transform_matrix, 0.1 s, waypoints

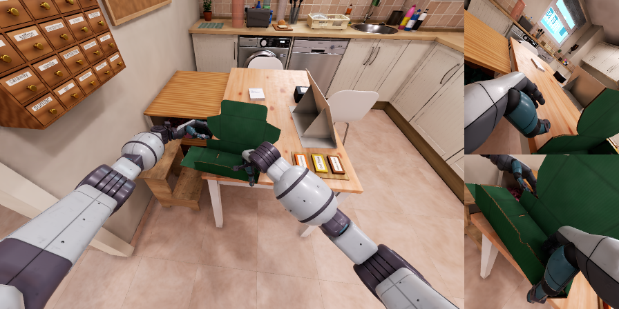R 689 -39 765, -2 -4 -100, 97 22 -3, 102, tips 22 -3 153, 30 119 155, 6 120 154. L 917 190 795, -14 -94 -30, -99 15 -1, 40, tips 22 -28 153, 29 -88 155, 6 -88 154. Base. Head 4 48. Camera 200 6 1425, 67 5 -74, 7 -100 0
right matrix: -0.225 0.974 -0.023 0.689 0.974 0.223 -0.045 -0.039 -0.038 -0.033 -0.999 0.765; gripper: 0.102; thumb: 0.022 -0.003 0.153; index: 0.030 0.119 0.155; middle: 0.006 0.120 0.154
left matrix: -0.049 -0.989 -0.137 0.917 -0.294 0.145 -0.945 0.190 0.955 -0.006 -0.298 0.795; gripper: 0.040; thumb: 0.022 -0.028 0.153; index: 0.029 -0.088 0.155; middle: 0.006 -0.088 0.154
base: 0.000 0.000 0.000
head: 0.071 0.837

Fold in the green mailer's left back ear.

right matrix: -0.227 0.971 -0.079 0.686 0.973 0.223 -0.059 -0.040 -0.039 -0.091 -0.995 0.753; gripper: 0.099; middle: 0.006 0.113 0.156
left matrix: -0.052 -0.987 -0.150 0.915 -0.308 0.159 -0.938 0.170 0.950 -0.003 -0.312 0.781; gripper: 0.039; thumb: 0.021 -0.029 0.152
base: 0.001 0.000 0.000
head: 0.073 0.836
